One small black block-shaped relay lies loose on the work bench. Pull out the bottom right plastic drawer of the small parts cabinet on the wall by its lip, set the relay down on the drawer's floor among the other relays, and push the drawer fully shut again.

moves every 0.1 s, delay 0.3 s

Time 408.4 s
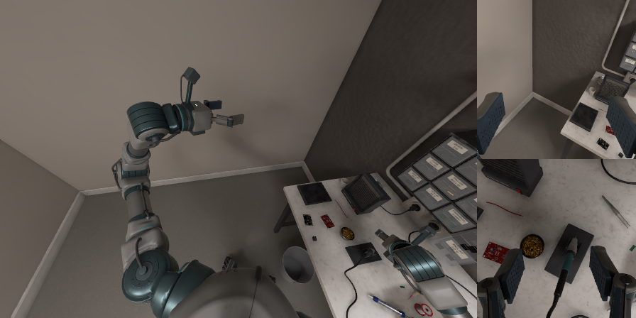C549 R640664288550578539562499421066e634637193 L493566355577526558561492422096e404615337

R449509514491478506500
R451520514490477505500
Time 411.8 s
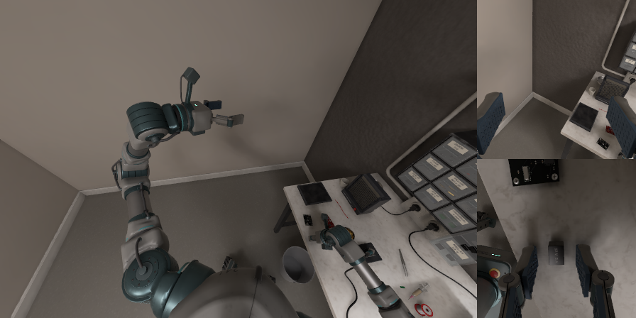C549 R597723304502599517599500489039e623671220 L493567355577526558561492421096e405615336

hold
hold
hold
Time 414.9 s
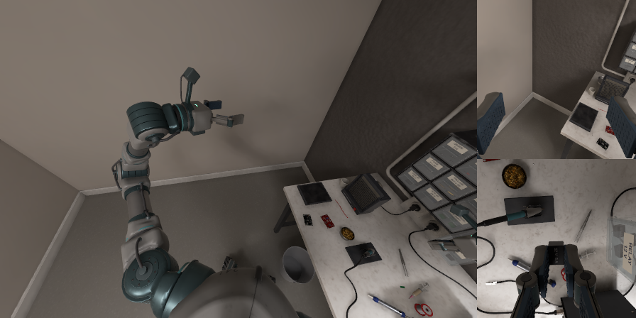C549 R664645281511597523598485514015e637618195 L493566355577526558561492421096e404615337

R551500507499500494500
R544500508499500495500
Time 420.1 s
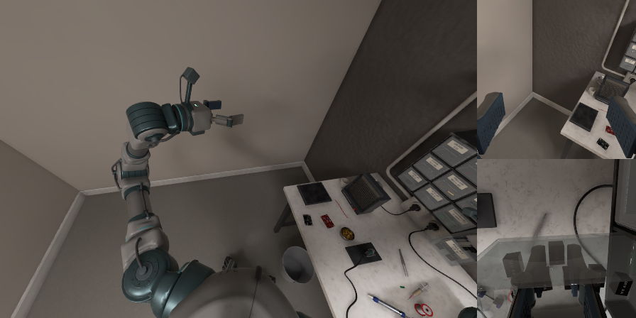C549 R703670288503598518598494517022e638631230 L492566355577526558561492421096e404615336

R497468495502500494500
R494462492503500491500
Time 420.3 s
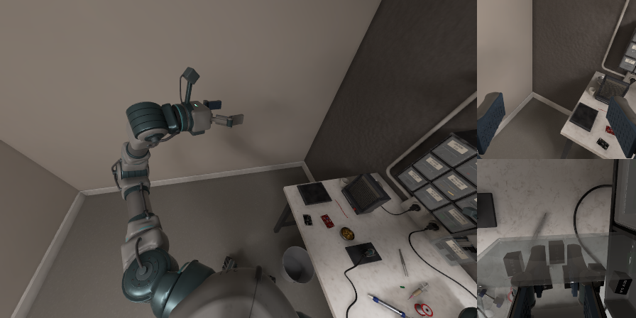C549 R703669288503598518598493517022e638630230 L492566355577526558561492421096e404615336

R492457489504501487500
R489461488505507486500
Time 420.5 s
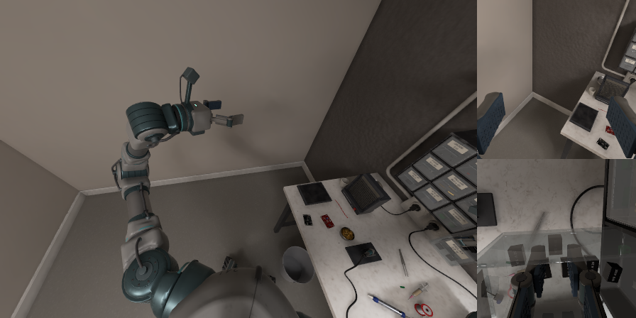C549 R703664287506598519598491517022e639629228 L492566355577526558561492421096e404615336

R485470489507514488500
R483483492509520492500
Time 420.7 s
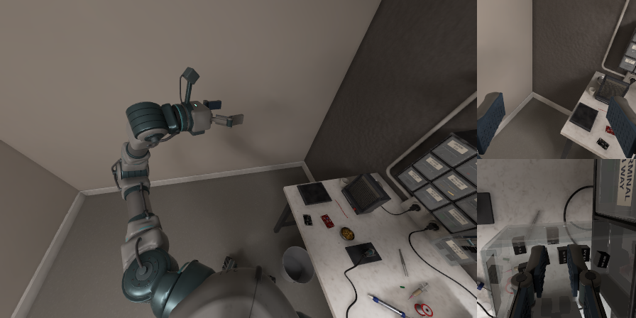C549 R702656286513597521597484516022e639628222 L492566355577526558561492421096e404615336

R483493495511523495500
R483499496512524497500
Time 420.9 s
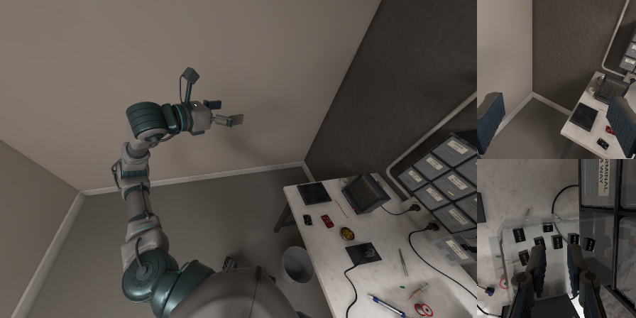C549 R700648284525594523595472511022e639626214 L492566355577526558561492421096e404615336

R483500495513523499500
R483500495514523499500
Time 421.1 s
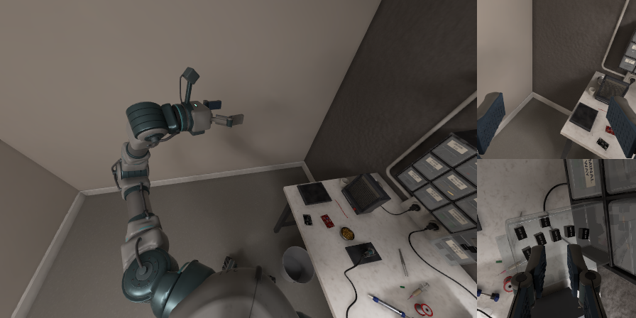C549 R697644282535591524594465496022e639624206 L492566355577526558561492421096e404615337

R483500495514523498500
R483500495515522498500
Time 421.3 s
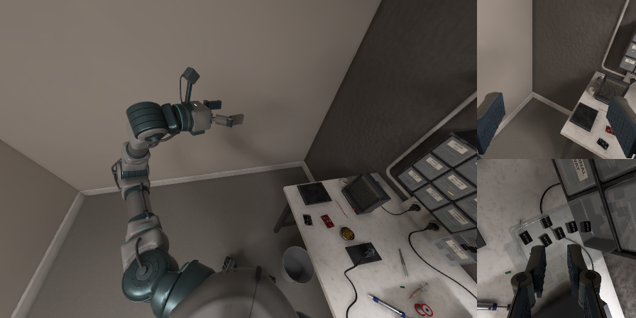C549 R693644281542587525590463476022e638621199 L492566355577526558561492421096e404615337

R483500496515522498500
R484501496515522498500
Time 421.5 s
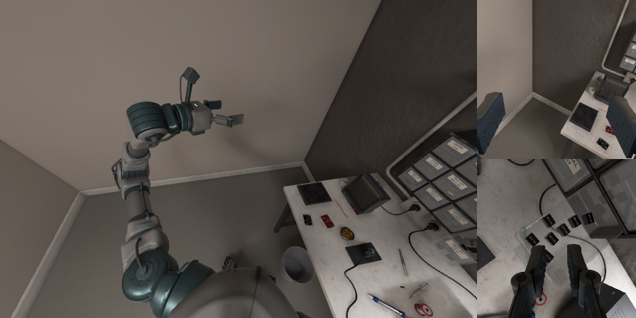C549 R690644281548584526583465457022e636617193 L492566355577526558561492421096e404615337

R485502496516522497500
R486504496516521497500
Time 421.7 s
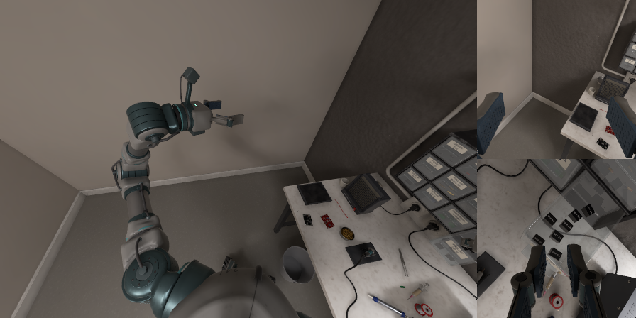C549 R687644280555580526574469440022e635613189 L493566355577526558561492421096e404615337

R488507496515519497500
R491507497513516497500
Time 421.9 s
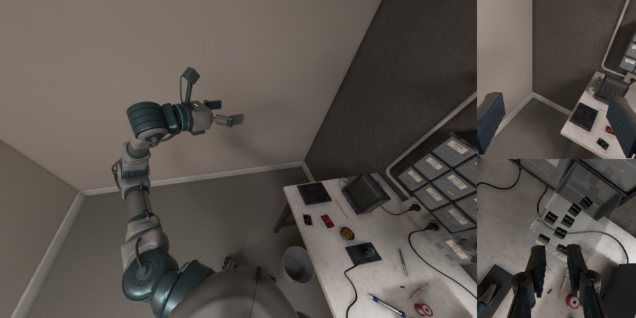C549 R684645279561575525562475426022e634611187 L493566355577526558561492421096e404615337

R494506498510512498500
R496503499505507499500
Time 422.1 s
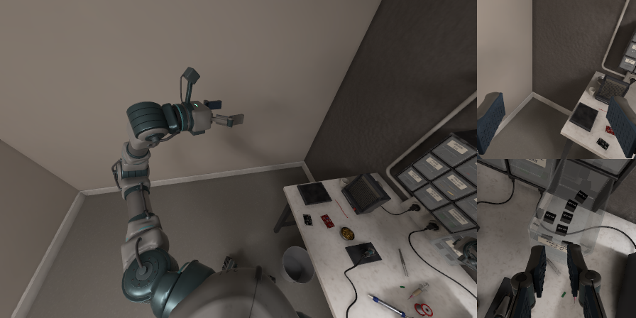C549 R681646278567570524549483414022e633609186 L493566355577526558561492421096e404615337

hold
hold
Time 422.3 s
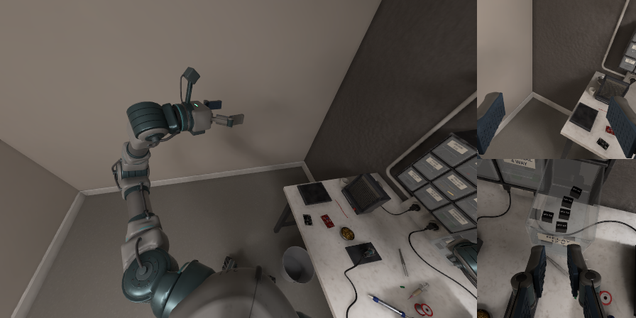C549 R679648278572566522537490408022e633609186 L493566355577526558561492421096e404615337

R499507499502503499540
R500516499503506498540
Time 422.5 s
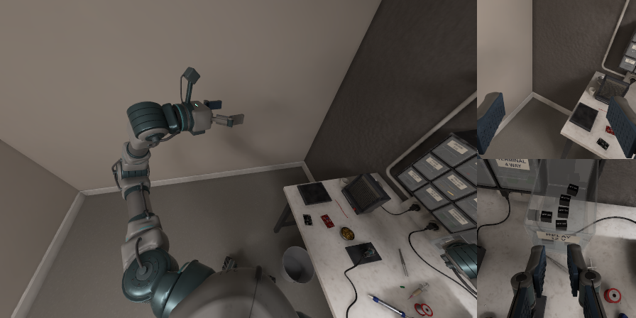C549 R678649278574565521532494405022e633610186 L493566355577526558561492421096e404615337

R501523500504508497540
R502526501504509497538
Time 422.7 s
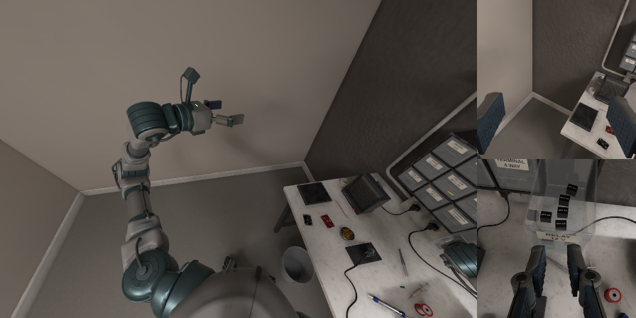C549 R678649278574564520531494405022e634610187 L493566355577526558561492421096e404615337

R506522501503507497500
R509515501502504498500
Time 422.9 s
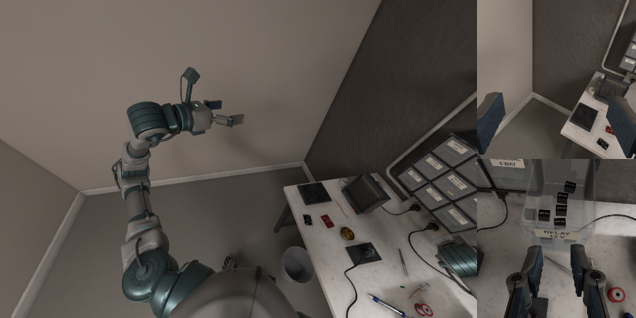C549 R679652278575563519528496404028e634612188 L493566355577526558561492421096e404615337

R510509501
R509504501
